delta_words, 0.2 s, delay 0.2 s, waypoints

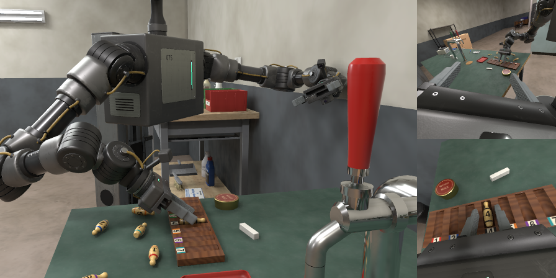R -44 330 769, 77 63 14, 18 0 -98, 36. L 320 84 1101, -58 12 -81, -70 44 57, 110. Camera 364, 0 20 98, 100 0 0

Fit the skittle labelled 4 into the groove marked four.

R left 21 up 52 near 4 tipright 1 close 1 L right 0
